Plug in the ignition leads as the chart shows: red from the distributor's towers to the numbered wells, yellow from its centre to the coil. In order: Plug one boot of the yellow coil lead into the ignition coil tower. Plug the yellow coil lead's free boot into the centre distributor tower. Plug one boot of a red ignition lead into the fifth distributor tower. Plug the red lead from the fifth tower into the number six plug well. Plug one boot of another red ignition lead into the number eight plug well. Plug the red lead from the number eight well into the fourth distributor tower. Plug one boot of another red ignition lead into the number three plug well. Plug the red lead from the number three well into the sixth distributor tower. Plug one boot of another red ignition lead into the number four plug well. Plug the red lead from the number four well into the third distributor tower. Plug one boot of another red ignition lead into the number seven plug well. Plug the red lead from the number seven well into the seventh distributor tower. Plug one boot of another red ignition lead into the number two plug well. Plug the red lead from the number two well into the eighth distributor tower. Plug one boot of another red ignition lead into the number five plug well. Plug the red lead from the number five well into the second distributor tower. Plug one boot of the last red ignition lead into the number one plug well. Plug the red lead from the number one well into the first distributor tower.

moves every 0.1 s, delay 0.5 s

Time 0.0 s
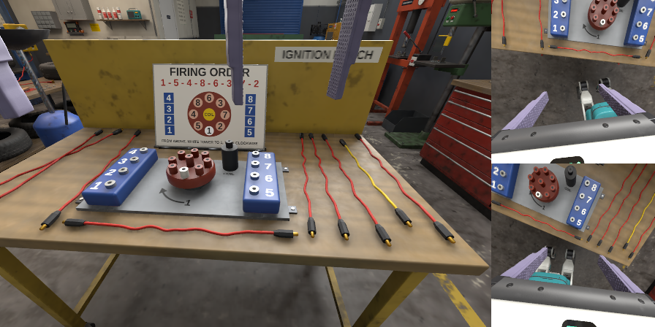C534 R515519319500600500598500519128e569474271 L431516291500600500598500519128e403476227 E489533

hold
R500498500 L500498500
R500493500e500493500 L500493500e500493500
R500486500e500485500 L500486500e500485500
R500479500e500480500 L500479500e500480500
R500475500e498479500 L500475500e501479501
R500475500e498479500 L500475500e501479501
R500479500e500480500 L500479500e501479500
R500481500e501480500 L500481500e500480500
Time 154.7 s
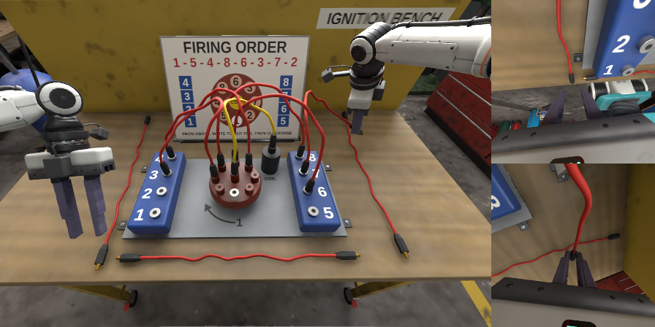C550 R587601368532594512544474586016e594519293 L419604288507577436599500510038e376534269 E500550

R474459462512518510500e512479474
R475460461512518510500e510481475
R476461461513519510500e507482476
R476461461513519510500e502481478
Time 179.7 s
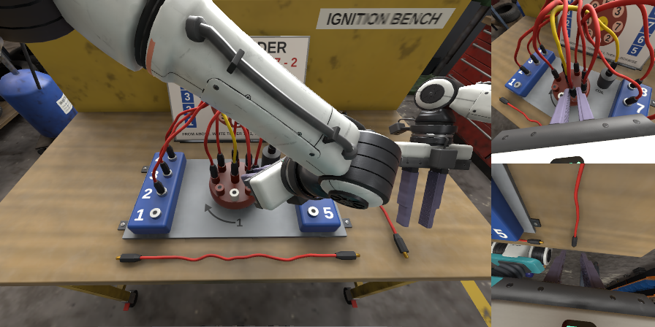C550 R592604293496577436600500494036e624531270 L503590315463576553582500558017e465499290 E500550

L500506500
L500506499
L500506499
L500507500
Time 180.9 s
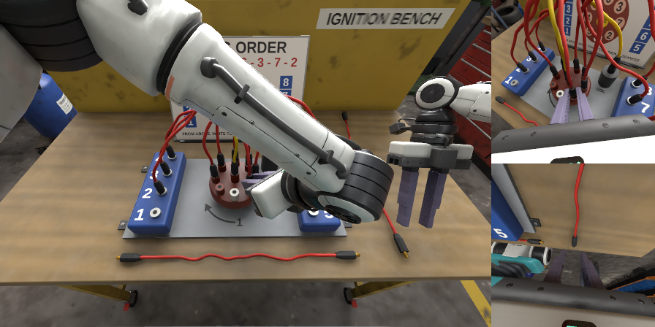C550 R592604293496577436600500494036e624531270 L503595315461574554581500558017e467505292 E500550

L500501501498501499500e497495499
hold
hold
hold
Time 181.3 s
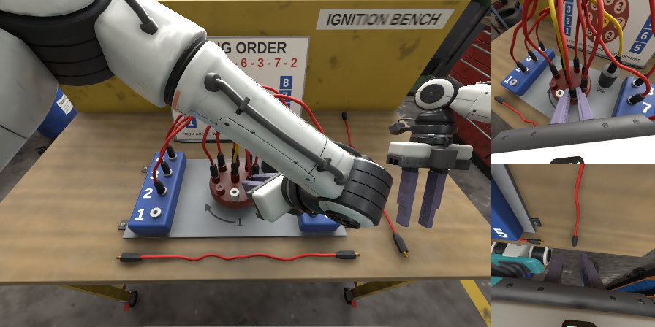C550 R592604293496577436600500494036e624531270 L503596315461573555581500558017e467509294 E500550

hold
L500500500
hold
hold
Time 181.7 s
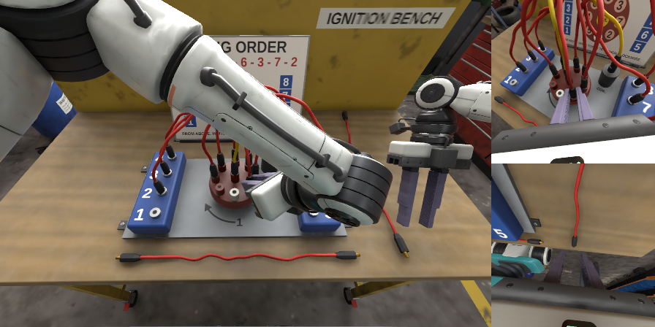C550 R592604293496577436600500494036e624531270 L503595315461574554581500558017e466508293 E500550

hold
R500505499500499500500 L500500500500500500510
R500512497500498500500
R499520494500496500500 L502498498499500500500
R499525492500496500500 L503495496499500499500
R500525491 L506486492499500499500
R500523492501499500500 L508478489
R500516494 L510467487e501489495
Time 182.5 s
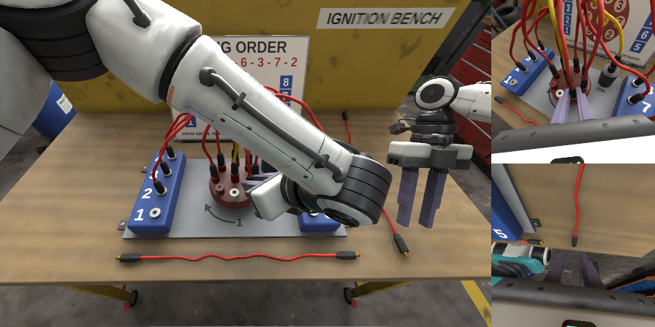C550 R592605292496577436600500494036e624532270 L503595315462575554582500558017e466508293 E500550

R500510496500500500463 L510458486e499485493
R500505498500500500500 L508450487
L507447490
L505454493
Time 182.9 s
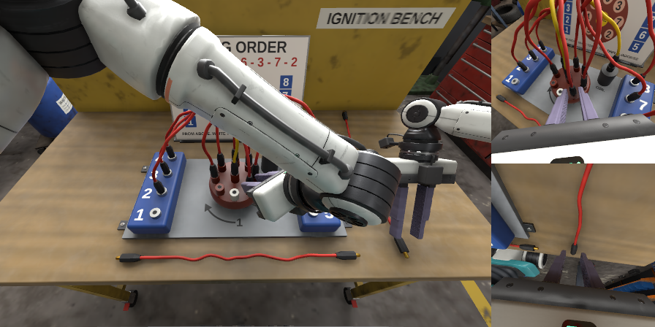C550 R592616289499576435600500499036e623536270 L505591312462576553582500558027e466505292 E500550

L503466496
L501482498
hold
L500500500
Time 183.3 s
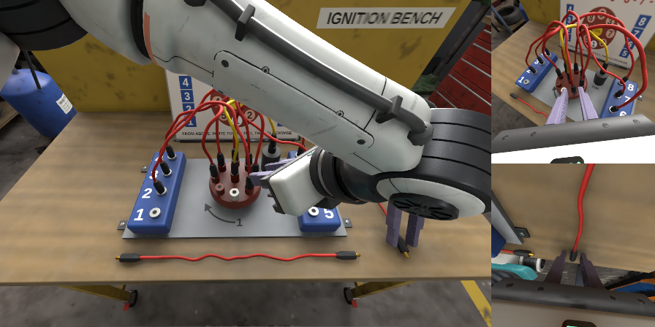C550 R592620287499576436600500499017e623537270 L509572306463576553582500558027e465497288 E500550

hold
R500499500 L500498500
R500495500 L500488498500500501500e499499500
R501490500501499501500 L498477495499501501500e496493497
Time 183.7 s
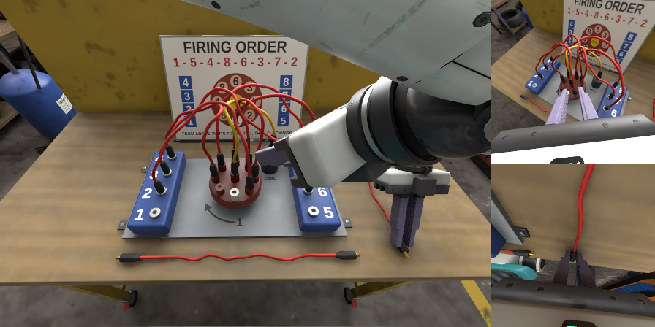C550 R592619287499577436600500499016e624537270 L510559305463576553582500558027e464493286 E500550

R502483501503497503500 L491470493495501500500e485481492
R502476501506494506500 L481468492491501499500e472472488
R504472501511489511500 L467476493486503499500e456471487
R505472502514485515500 L456486493484505498500e443474486
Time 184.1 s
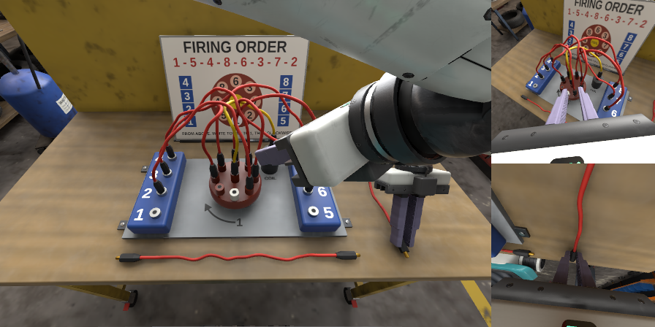C550 R592619287499577436600500499016e624537270 L510557304462575553582500558027e464493286 E500550

R506473502516482517500 L448494493484508497500e432478481
R507473502518481518500 L443498492486510497500e427487480
R508474502518481519500 L440500492490512497500e424503484
R508474501518480519500 L440501493494513497500e423517486
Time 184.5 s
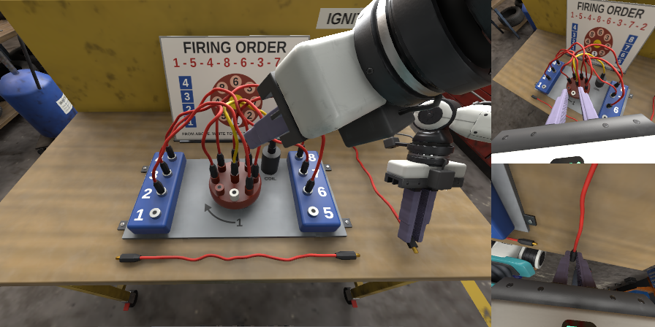C550 R592611288498581442600507507016e626534266 L504546301464581547583505556027e458486283 E500550

R509475501518480519500 L440501494497514497500e424526481
R510475501519480519500 L440501494500514498500e426532473
R510475500519480520500 L440502494501513498500e431539467
R510475499519481519500 L441504495500513498504e438547462
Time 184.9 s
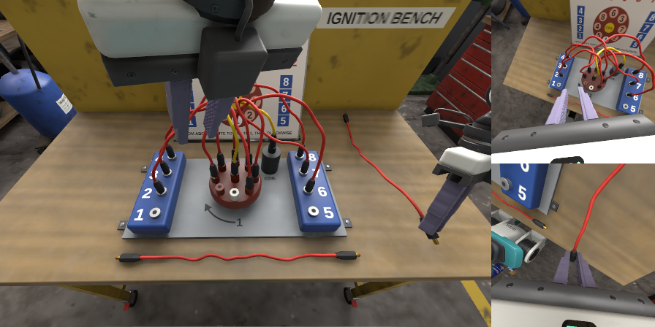C550 R595599289488592463589526537016e635531248 L481543299473591532590512542027e429477276 E500550

R509476500518481519500 L443509497499512499500
R504479501518481518500 L446515500497510500509
R490485503517482517500 L450524505495509500500
R474492506516483516500 L453532509495509500500
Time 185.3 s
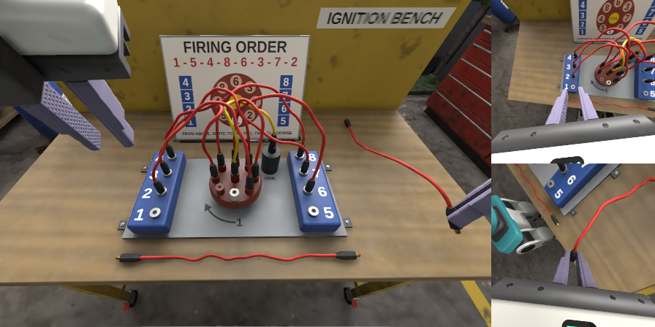C550 R600588289469594484564533570016e638534229 L455544296485593534598508521027e395487266 E500550

R456499510514485515500 L455540511495508500500
R444505513513487513500 L457546513495507501500
R438509514511489511500 L457549515496507501500
R438512514509492509500 L457549515496507500503
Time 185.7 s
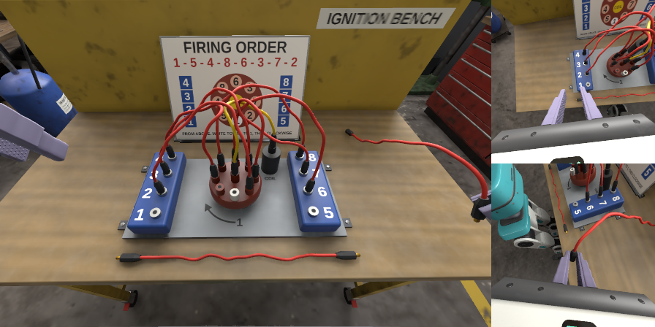C550 R601577289443582498528522593016e638537217 L429551295496595532600504501036e368515245 E500550

R440516513506495506500 L458547514496507500500
R442519513504498504500 L461544513496507501500
R447522511502499502500 L467538512497505501500
R454523509e495494533 L473530509497504501500e500502498
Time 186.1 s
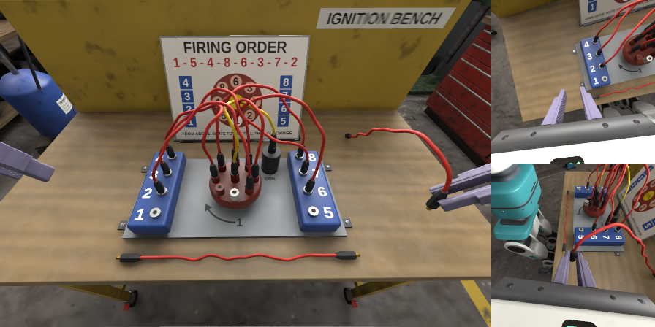C550 R578579295429570499505506600016e638536221 L411570300501597525599502487036e363531231 E500550

R464521506e495494528 L482519506498503501500e500502501
R474518503 L490510504
R484514501 L495505502
R491508500
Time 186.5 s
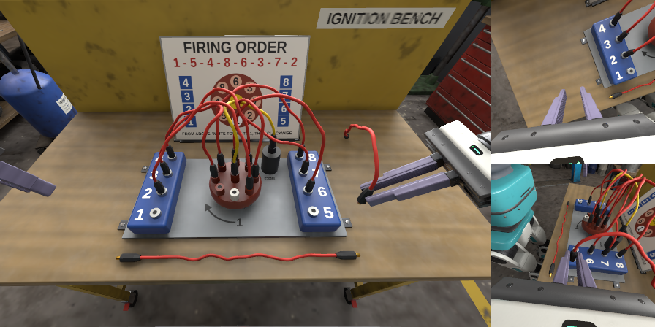C550 R556585300425566499499500600016e638534230 L396587305504598519597500478039e363535225 E500550

R496504500
hold
hold
hold
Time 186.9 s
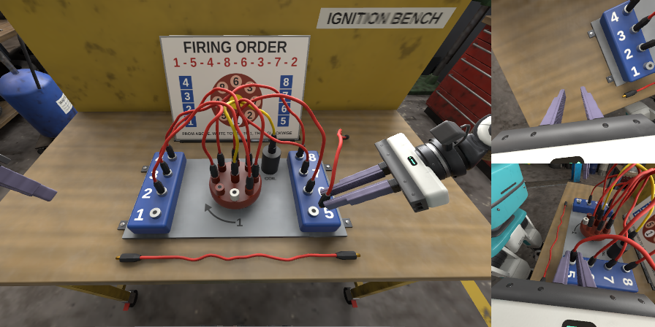C550 R541594302424565499499500600016e636532243 L390595307505598517597500474039e363536225 E500550

hold
hold
hold
hold
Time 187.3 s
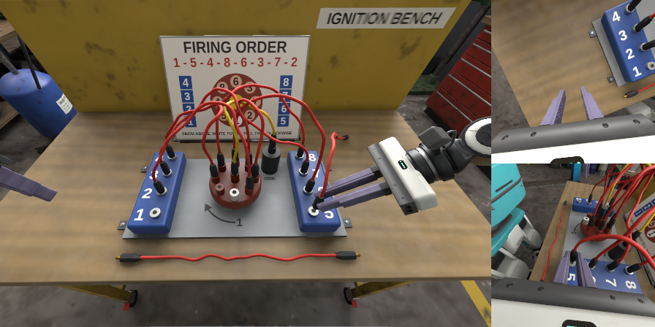C550 R540595302424565499499500600016e636533245 L390595307504598517597500474039e363536225 E500550

hold
hold
hold
hold
hold
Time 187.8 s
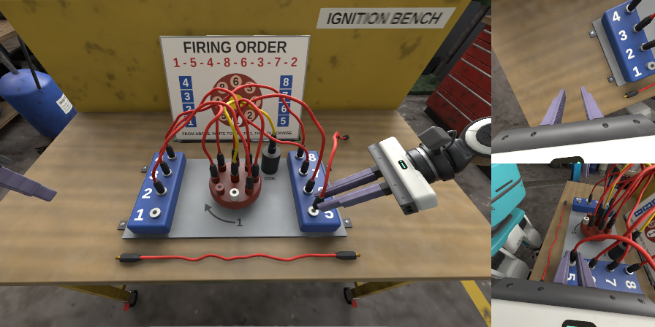C550 R540595302424565499499500600016e636533245 L390595307504598517597500474039e363536225 E500550

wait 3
R501502501
R501503501500500501500
R500504500
R500504500
R500505500
R500506500
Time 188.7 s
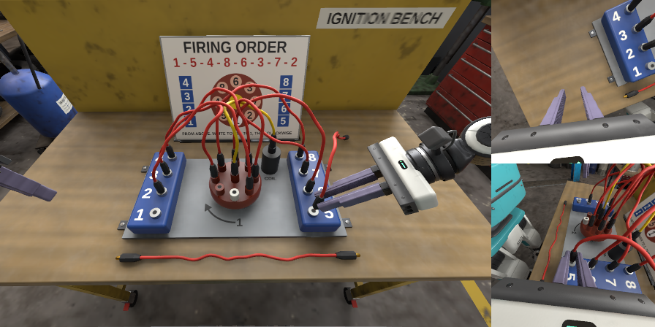C550 R540596302424565499499500600016e636533245 L390595307504598517597500474039e363536225 E500550

R500506500
R501505500
R502507500
R502508500
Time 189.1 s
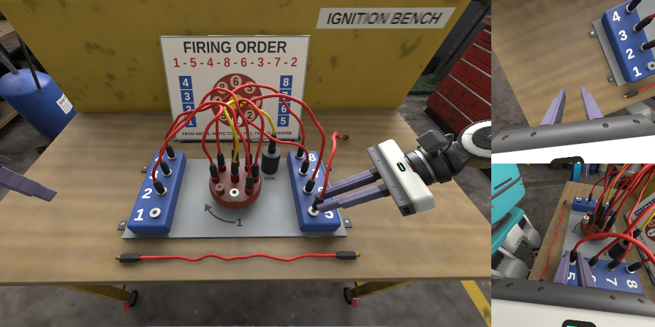C550 R540598302424565499499500600016e636533245 L390595307504598517597500474039e363536225 E500550

R502509500
R502510500
R502511500
R502513501
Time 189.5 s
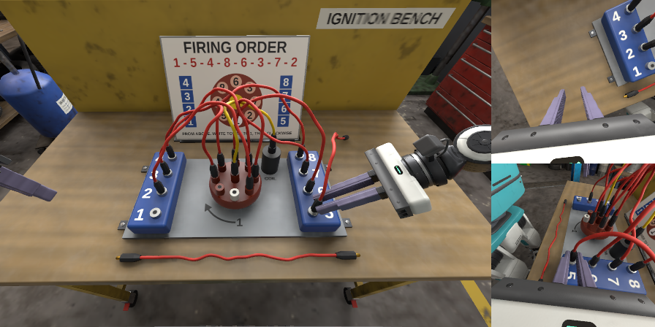C550 R540599302423564499499500600016e635534246 L390595308504598517597500474039e363536225 E500550

R503512500
R500501501500500500500
R501501501500500498500
hold
